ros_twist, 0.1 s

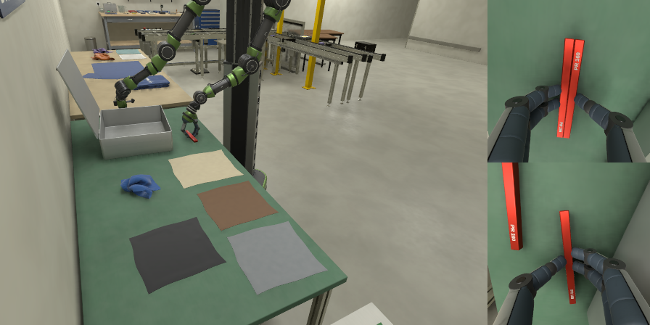R 321 -685 19, 0 0 -100, 59 81 0, 6, tips 0 -12 144, 12 12 146, -12 11 146. L 398 -192 16, 0 0 -100, 71 -70 0, 18, tips 0 16 144, 12 -18 146, -12 -19 146. Base. Camera 1940 466 817, -84 -18 -51, -23 97 4

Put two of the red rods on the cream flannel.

right_twist: {linear: {x: -0.044, y: 0.024, z: 0.020}, angular: {x: -0.02, y: -0.02, z: -0.09}}
right_gripper: {position: 0.000}
right_thumb: {thumb_x: 0.000, thumb_y: 0.000, thumb_z: 0.000}
right_index: {index_x: 0.000, index_y: 0.000, index_z: 0.000}
right_middle: {middle_x: 0.000, middle_y: 0.000, middle_z: 0.000}
left_twist: {linear: {x: 0.000, y: 0.000, z: 0.000}, angular: {x: 0.00, y: 0.00, z: 0.00}}
left_gripper: {position: 0.003}
left_thumb: {thumb_x: 0.000, thumb_y: 0.000, thumb_z: 0.000}
left_index: {index_x: 0.000, index_y: 0.000, index_z: 0.000}
left_middle: {middle_x: 0.000, middle_y: 0.000, middle_z: 0.000}
cmd_vel: {linear: {x: 0.000, y: 0.000}, angular: {z: 0.00}}
